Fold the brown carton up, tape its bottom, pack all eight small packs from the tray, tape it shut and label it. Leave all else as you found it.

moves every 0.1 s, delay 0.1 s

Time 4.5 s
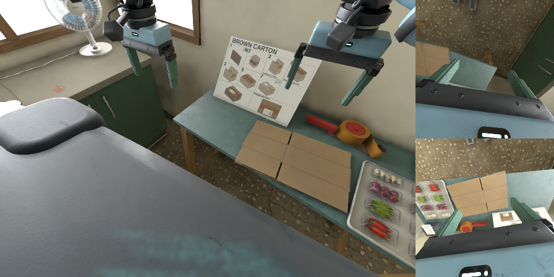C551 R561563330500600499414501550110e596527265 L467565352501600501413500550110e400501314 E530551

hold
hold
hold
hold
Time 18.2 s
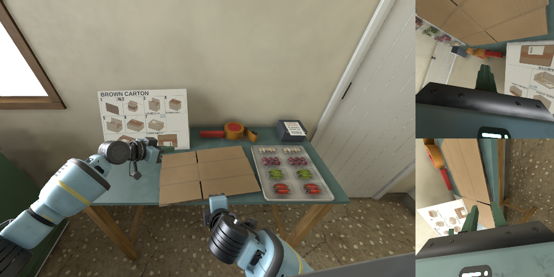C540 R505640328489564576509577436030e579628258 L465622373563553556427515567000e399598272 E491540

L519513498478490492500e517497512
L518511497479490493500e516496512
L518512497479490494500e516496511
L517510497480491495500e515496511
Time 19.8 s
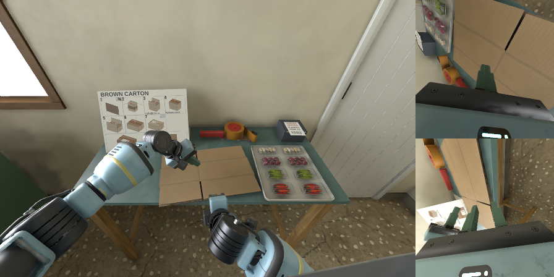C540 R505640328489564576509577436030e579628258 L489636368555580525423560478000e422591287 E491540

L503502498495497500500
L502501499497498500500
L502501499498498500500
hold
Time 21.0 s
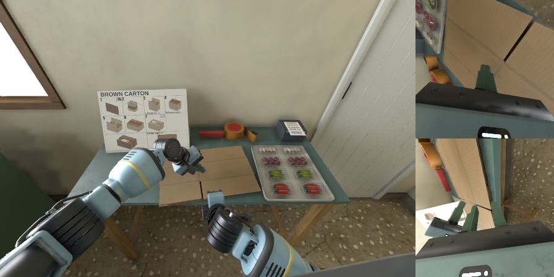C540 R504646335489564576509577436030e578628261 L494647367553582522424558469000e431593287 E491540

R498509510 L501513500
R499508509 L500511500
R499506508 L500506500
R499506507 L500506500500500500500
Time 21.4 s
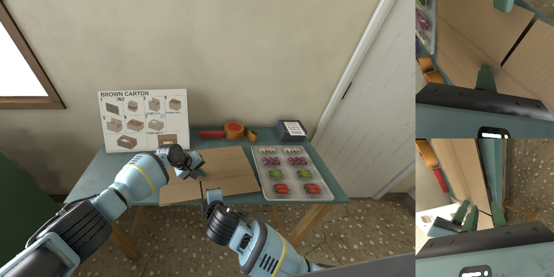C540 R503650340489564576509577436030e576627263 L495653368553582522424557468000e435594287 E491540

R499506507
R499505507
hold
hold
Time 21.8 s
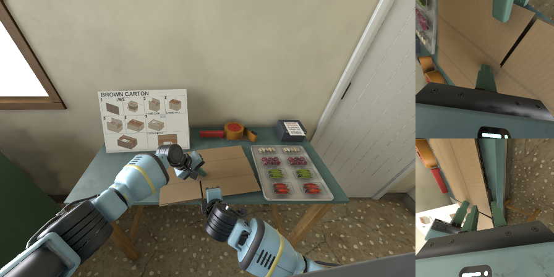C540 R503652343489564576509577436030e576627265 L495653368553582523425558469000e435595287 E491540

hold
R501502502
R501499499
R501497500
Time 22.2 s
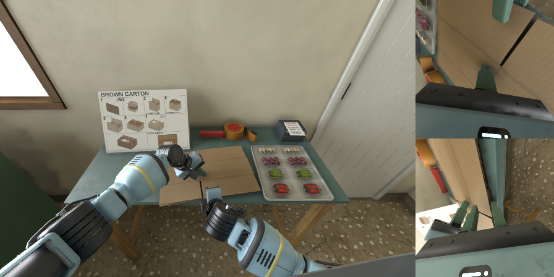C540 R503652343489565575509576436030e576627265 L495653368553582523425558469000e435595287 E491540

R500494503502500500500
R500492505508500501500
R499491503514499502500
R499494501515499502500
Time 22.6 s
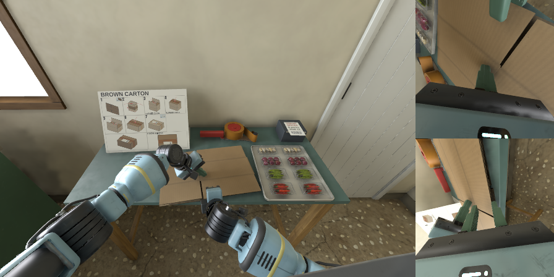C540 R503649343489561579509580440030e576627263 L495653368553582523425558468000e435595287 E491540

R500496501513500502500
R500498500512500502500
R500497501511500502500
R500497502511500502500
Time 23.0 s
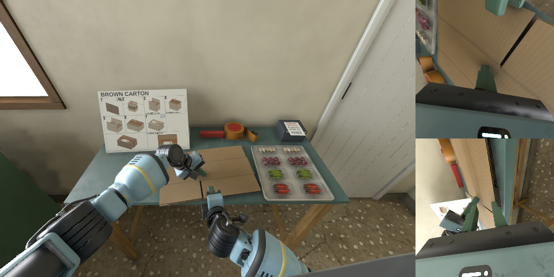C540 R503647343487543589507590458030e579628259 L495653368553582523425558469000e435595287 E491540

R500498503511500502500
R500498504511500501500
R499499506510500501500
R498501508508500502500
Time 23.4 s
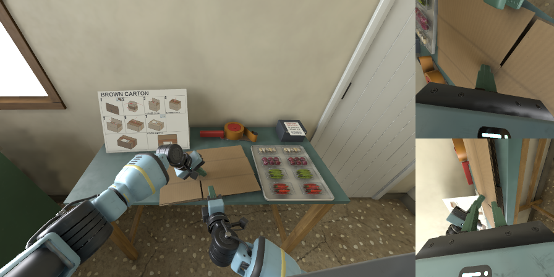C540 R503646343486527595504596473030e579629256 L495653368553582523425558469000e435595287 E491540

R498502513507500501500
R498501516
R498502515501500500470
R499503509499500500500
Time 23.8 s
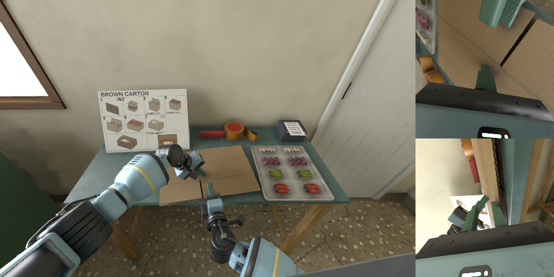C540 R502647348485518597503598483030e577629258 L495653368553582523425558469000e435595287 E491540

R500504502497500500500
R501505499496500500500
R501505499497500500500
R501503500498500500500
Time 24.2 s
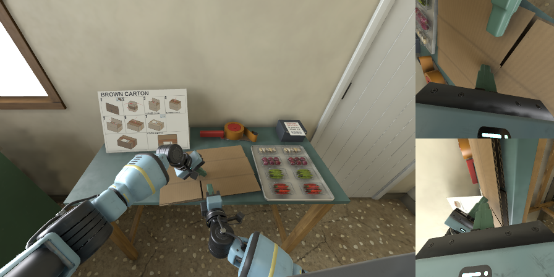C540 R502648350485521597503598479000e576629259 L495653368553582523425558469000e435595287 E491540

hold
hold
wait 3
R500501501
hold
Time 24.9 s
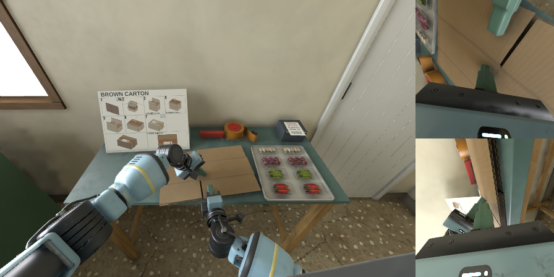C540 R502649350485522596503597478000e576629259 L495653368553582523425558469000e435595287 E491540

hold
hold
R503495486e508500494 L500507498
R505491473499500499530e513501487 L500508499
R504494477496500499500
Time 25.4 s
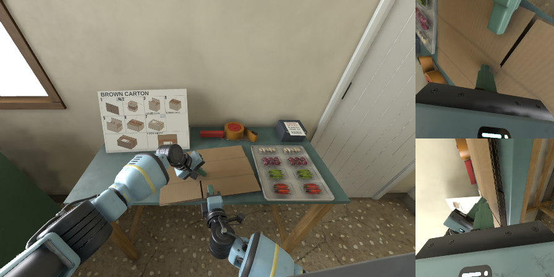C540 R502648348485522596503597478000e578629258 L495653368553581523425558469000e435595287 E491540

R502498488493500499500
R501499495487501498500
R501501496482501497500
R501501496480500497500
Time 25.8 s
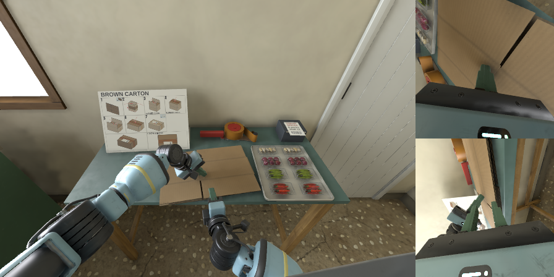C540 R504646341487534593505594466030e580629255 L495653368553581523425558469000e435595287 E491540

R501502497479500497500
R500503498483500498500
R500504500488500499500
R500507503493500499500
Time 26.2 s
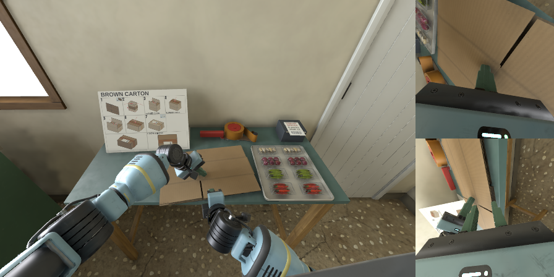C540 R504647339488559580509581441030e577628260 L495653368553581523425558469000e435594287 E491540

R500508506
R500506505
hold
hold
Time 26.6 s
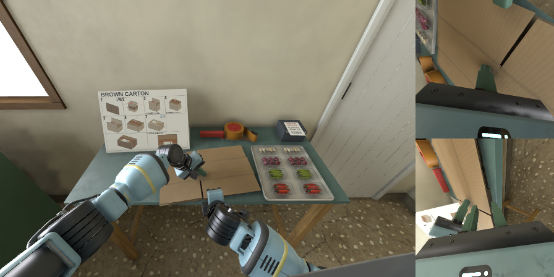C540 R504650340489564576510577437030e576628261 L495653368553581523425558469000e435594287 E491540

hold
R500502503
R499505506
R499505507
R499505506
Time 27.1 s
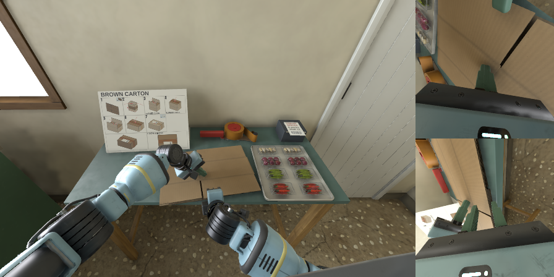C540 R503651341489564576510577437030e576628262 L495653368553581523425558469000e435594287 E491540

R499506506
R499506506
R500506506
hold
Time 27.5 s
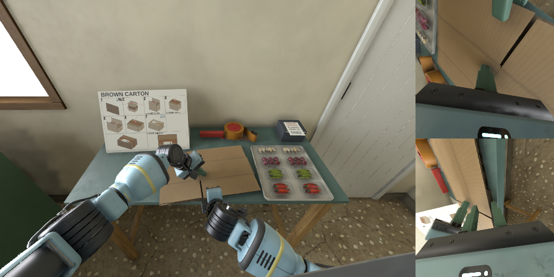C540 R503652343488564576510577437030e575628263 L495653369553581523425558469000e435594288 E491540

hold
R500503504
R500500502
R500500503
R500499504
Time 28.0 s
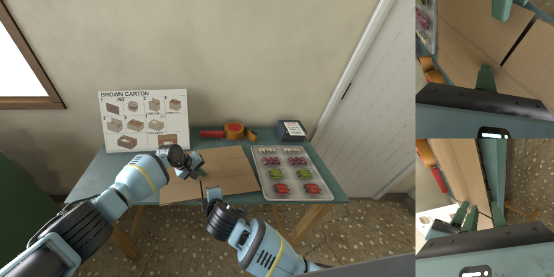C540 R503651343489565576510576436030e575627263 L495653368553581523425558469000e435595287 E491540

R500497504
R500496504501500500500
R500494505507500501500
R500493505513500502500
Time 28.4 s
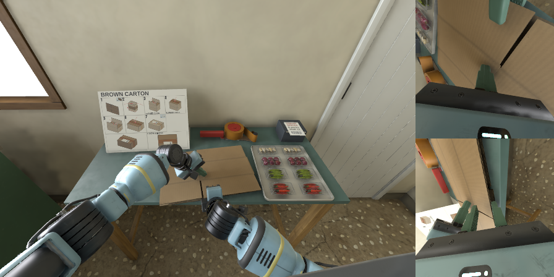C540 R503651344489564576510577437031e575627264 L495653368553581523425558469000e435594287 E491540

R500493504517500503500
R499493503517500503500e507502490
R499496502511500502500
hold
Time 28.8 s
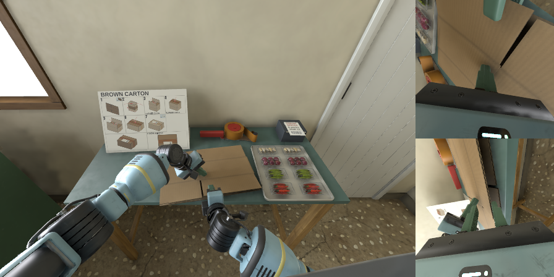C540 R503648345487546588507589454031e577628259 L495653369553581523425558469000e435594287 E491540

hold
R500498502507499501500
R500497502512499502500
R500498502514500502500
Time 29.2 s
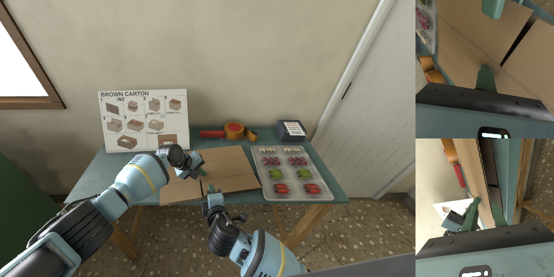C540 R503647345486540591506592461031e578629258 L495653369553581523425558469000e435594287 E491540

R499498503514500502500
R498500508511500501500
R498501514508500501500
R498501517
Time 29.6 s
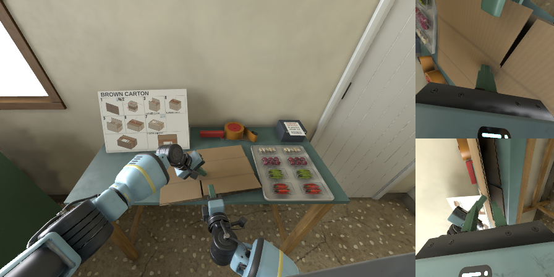C540 R503647346486522597503598479031e578629255 L495653369553581523425558469000e435594287 E491540

R498501517502500500469
R498501511499500500500
R499501505498500500500
R499501503498500500500
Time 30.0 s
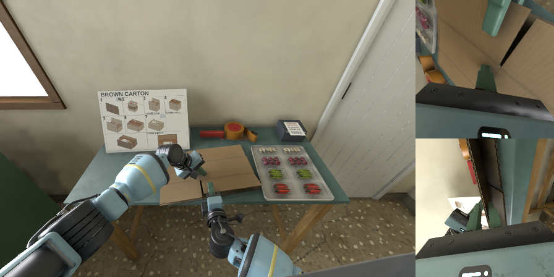C540 R502649351486519597503598481010e575629258 L495653369553581524425558469000e435594287 E491540

R499498503499500500500
hold
hold
hold
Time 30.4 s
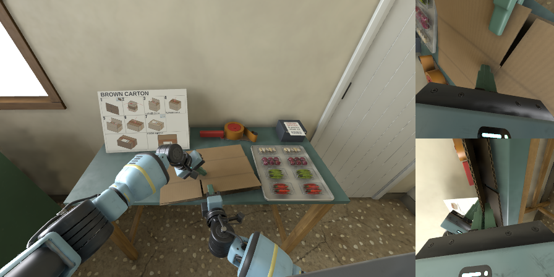C540 R502650351486524596503597476003e575629258 L495653369553581524425558469000e435594287 E491540

L487483494
L474458492e458493499
L460447495e450487498
R500500499498500499500 L452453494
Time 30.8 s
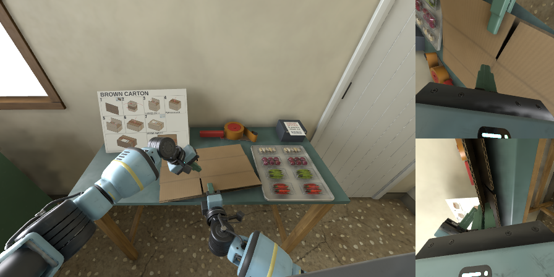C540 R502649351486521597503598479003e575629258 L488641367553582523424557468000e426593286 E491540

R501490498491500498500 L441463492
R501475498485500498500e504495513 L432469491
R500461499483500498500e501492522 L431474491
R499452500483500497500 L439477493500501500500
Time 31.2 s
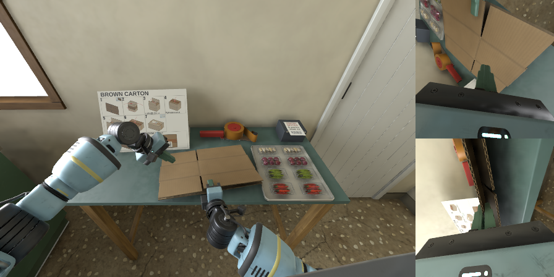C540 R502641351487536592505593465003e576628261 L461625364553582523425557468000e405589282 E491540

R499448501483500497500 L459484495501502500500
R500447502483500498500 L478491497503503500500
R500449503482500498500 L487494498505506500500
R499450504481500497500 L489493498507508500500
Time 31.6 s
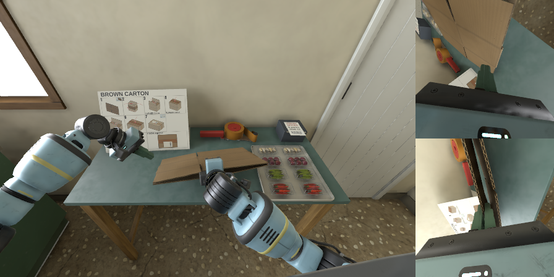C540 R502619351488559580509581442003e570623274 L446619362554581524424559473000e394586277 E491540

R499452503480501497500 L490492498510510499500
R498457503481500498500e470464541 L491492498512512499500
R497465503484499498500e499452548 L493493498513512499500
R499472503486500498500e526438553 L495494499512511499500
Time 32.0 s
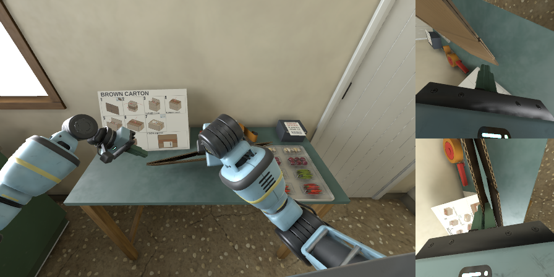C540 R501599353490580559512560421003e557610291 L442615361559576527422562496000e390586274 E491540

R503477503486501498500e528436545 L497495499511511499500
R503477503484501498500e518438534 L497493499515514499500
R500475503481501497500e508438526 L496491498519519498500
R499475503480501497500e501442520 L496489497522523498500
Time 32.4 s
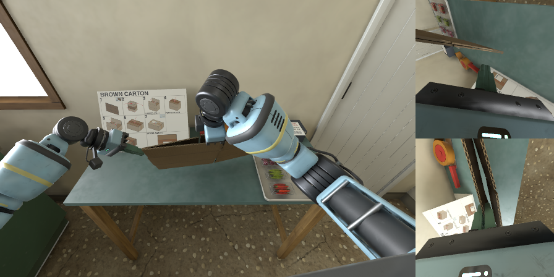C540 R501590353493590543514543411003e565584311 L440613360565570529424562520000e387588270 E491540

R500479503480501497500e496449513 L497490497524524498500
R500483503480500497500e492455509 L499492497522521498500
R499482502480500498500e489457505 L500491497519518499500
R500489501486500499500e491471503 L499494497517517499500
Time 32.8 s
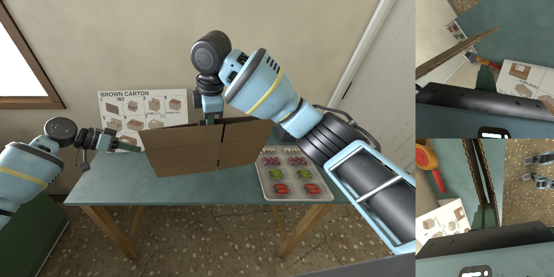C540 R501579355499600509515509402003e564560317 L439607359578557526443548566000e388589269 E491540

R500494501495500500500 L499493498516516498500
L499494497516516499500
L500494497516516499500
L499494497516516499500
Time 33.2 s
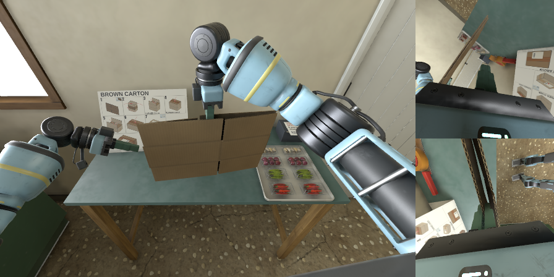C540 R501577355500600500515500401003e562553318 L439605358585549519464530588000e390590271 E491540

L499494496516516499500
L499494497516516499500
L499494497516516498500
L499496497512511499500
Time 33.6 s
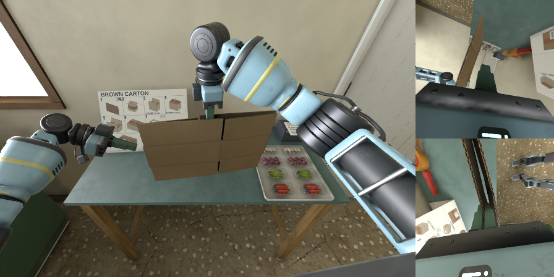C540 R501577355500600500515500401003e562553318 L438602356590544508488507599000e393588275 E491540

hold
hold
hold
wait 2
L501501501
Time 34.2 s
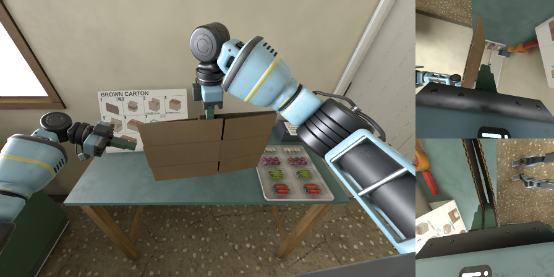C540 R501577355500600500515500401003e562553318 L438601356590543506494500600000e394587277 E491540

hold
hold
L520500500
L540500500
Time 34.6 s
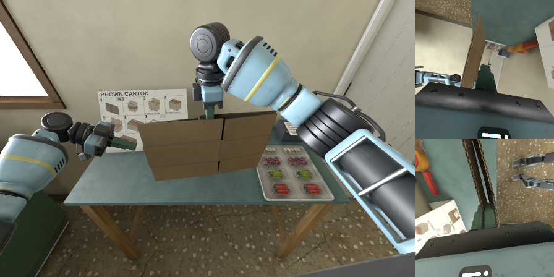C540 R501577355500600500515500401003e562553318 L439601356590543506494500600000e395587277 E491540

L545500497e509510500
L539498491e503511495
L525500477500497499500e490518480
L514500464500493499500
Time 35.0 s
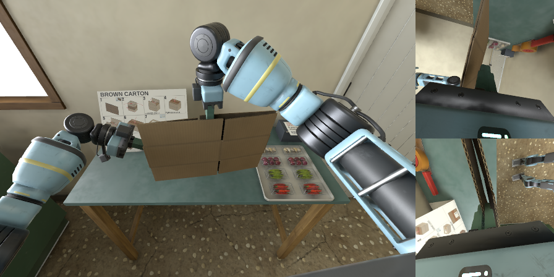C540 R501577355500600500515500401003e561553318 L457601353590543506494500600000e398591276 E491540

R499499499 L511499459500490499500
L515499458500489499500
L521499460500489499500
L526499463500488499500
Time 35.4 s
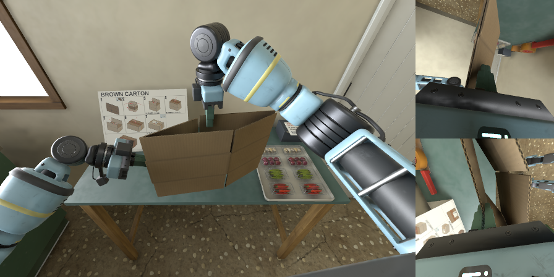C540 R501577355499600499516499401003e562553318 L463602338589543518480500598000e388601260 E491540

L531499468500488500500
L535499472500489500500
L540499477500489499500
L543499483499489499500
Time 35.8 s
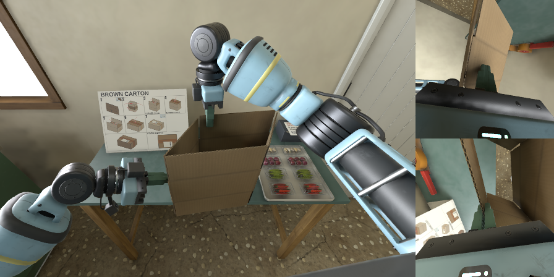C540 R501577355500600499516499401003e562553318 L478602323582543537459499591000e385605249 E491540

L544499490499489499500
L545499497500488499500
L546499504500488500500
L546499510500487500500
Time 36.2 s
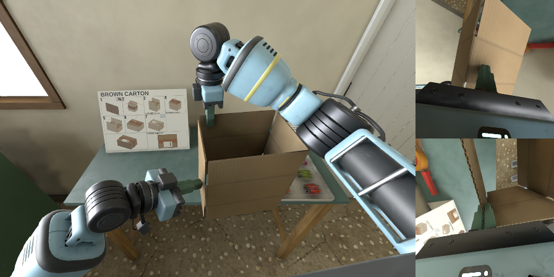C540 R501577355500600499516499401003e562553318 L497601320575542551443500582000e400615251 E491540

L544500517500487500500
L541500522500487500500
L534500525500490501500
L527500524499493501500
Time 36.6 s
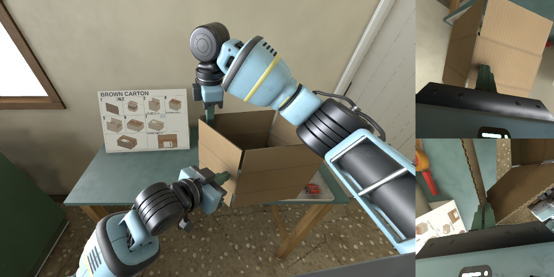C540 R501577355500600500516500401003e561553318 L515601327564542565429500570000e425622256 E491540

R499500500500501500500 L516501516
L504501504
L479501490501505500500
L456501478501510500500
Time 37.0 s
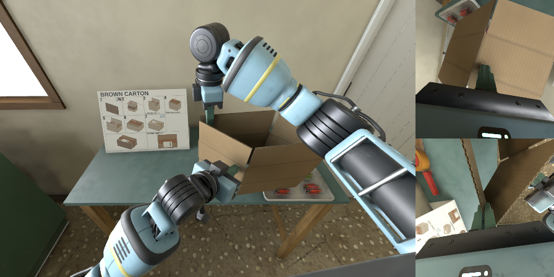C540 R501578355500600500515500401003e561553318 L520601332561542567426500568000e435621259 E491540

L446501473500511500500
R499500499e501494500 L449500474499510501500
R497500497499496498500e500489500 L459498478496506503500
R493499495498491498500e497487500 L467496482493501505500
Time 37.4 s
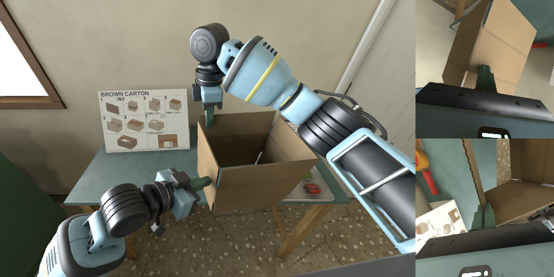C540 R501578355500600500515500401003e562553318 L498601321570543557437500577000e410619252 E491540

R485500491498486499500e492485500 L471493483488496509500
R478499488498481498500e487481498 L472490483483491512500
R476498486498478498500e483478497 L474488484481487513500
R476500486497478498500e481480497 L477489485481486514500
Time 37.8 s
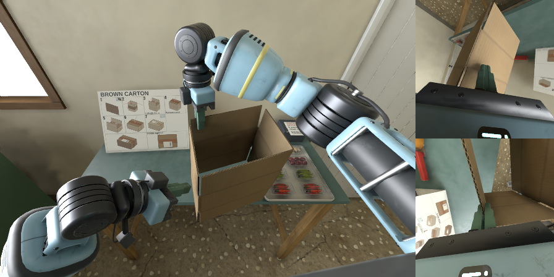C540 R493577351503600498539497408003e559546318 L485597313557563552429506570000e401613256 E491540

R476500487498478498500e480480496 L480488485482486514500e509470542
R476500487498478498500e478482495 L481488485482487514500e502461542
R476498486498478498500e476487494 L480487485482487514500e496452539
R476500486498478497500e474495494 L480488485482487513500e487441535
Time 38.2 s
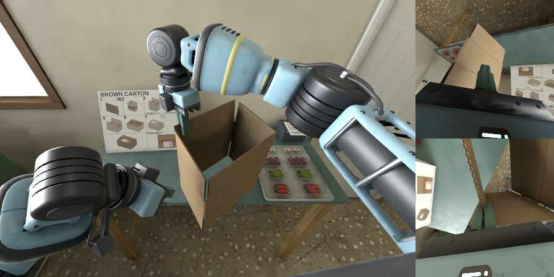C540 R483577345506600496567493427003e550537316 L476591307533584543415507552000e404601272 E491540

R476500486498478497500e473498493 L480488485482486513500e481431530
R476500486498479498500e473498492 L480488485483487513500e484433522
R476499486498478498500e474492490 L486490490489491509500e491457511
R478499487498479498500e474491488 Le498483503
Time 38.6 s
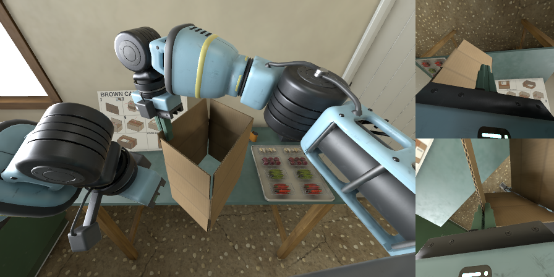C540 R472577338511599495588488453003e538535313 L468586301509596526406500533000e398574285 E491540

R485499492499487498500e483495491 L499500499498500501500
hold
L500500500
R501499500500500500500
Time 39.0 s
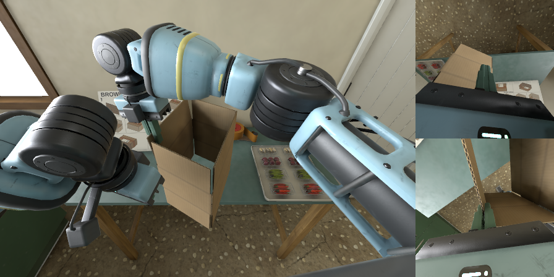C540 R467578336513599496594486468003e531533310 L468586300508597523405500532000e397570286 E491540

hold
hold
hold
R500500500 L500499500
R500500499
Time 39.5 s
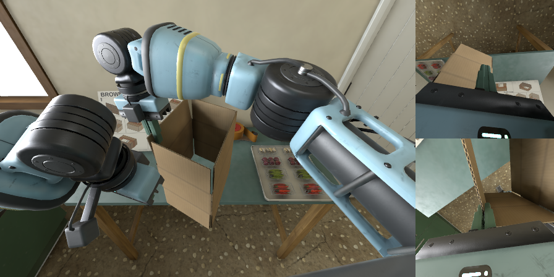C540 R467577336513599496594486469003e531533310 L467585300508597523405500532000e397570286 E491540

hold
hold
hold
B503501498
B512507492
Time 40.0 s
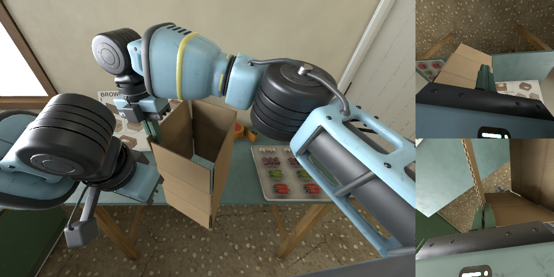C540 R467577335513599496594486469003e531533310 L467585300508597523405500532000e397570286 E491540

L499501501 B526515483
B538522474
B545525469
B547526469
